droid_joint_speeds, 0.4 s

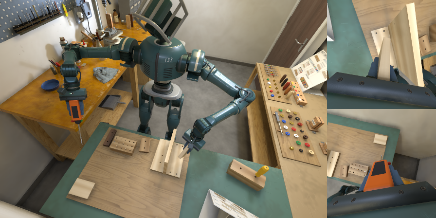R joints 91 71 -78 110 -96 77 13, 499 -314 344, 44 13 -89, 44 -90 8, 42. L joints 67 66 -78 110 -100 71 14, 441 271 167, 13 -19 -97, -49 -86 10, 18. Torso joints 483. Base. Camera 907 216 978, -66 -14 -74, -26 96 5

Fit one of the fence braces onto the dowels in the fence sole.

[0.00, 0.00, 0.00, 0.00, 0.00, 0.00, 0.00, 0.71, -0.18, 0.08, 0.04, 0.05, 0.14, -0.14, 1.00, 1.00, 0.000, 0.000, 0.000, 0.000]
